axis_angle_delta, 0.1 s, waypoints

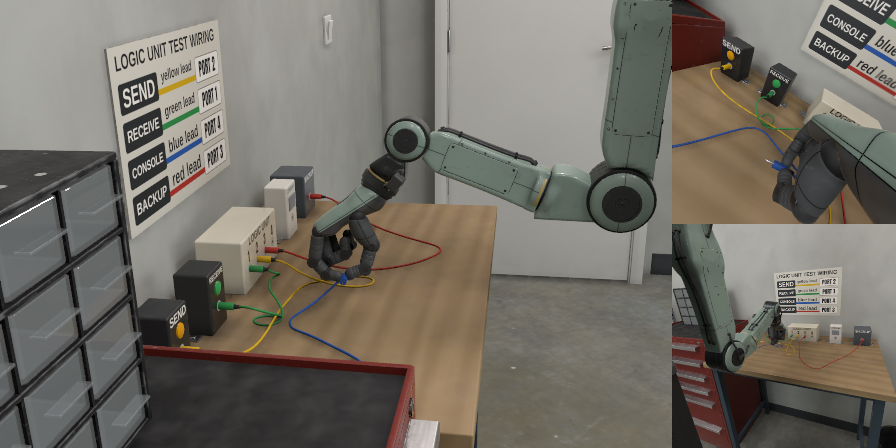R 474 209 905, -14 10 -99, 91 40 -9, 0, tips 22 45 128, 24 68 131, 8 54 76, -13 52 68. Base. Camera -229 1215 1438, 55 -77 -33, -82 -57 -4

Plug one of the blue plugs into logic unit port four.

position: 1.0 -1.3 -0.1; rotation: -0.09 -0.01 -1.00 9.0; thumb: 0.3 2.0 -1.3; index: 0.4 -2.1 -1.4; middle: 0.0 0.0 0.0; ring: 0.0 0.0 0.1
base: 0.0 0.0 0.0
